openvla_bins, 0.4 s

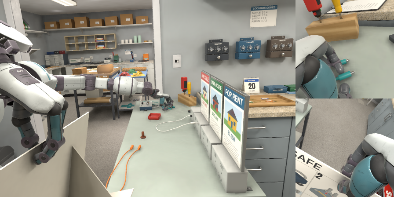R -203 101 399, -8 96 27, 98 12 -16, 0, tips 22 44 152, 29 61 154, 7 62 153. L 169 85 1677, 36 93 11, -69 34 -64, 12, tips 24 -36 133, 26 -82 135, 9 -54 93. Base. Camera 517, -5 -97 -25

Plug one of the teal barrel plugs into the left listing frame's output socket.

128 128 128 128 128 128 0 128 128 128 128 128 128 128 128 128 126 132 127 114 125 142 26 128 128 128 128 128 128 128 128 128 128 128 128
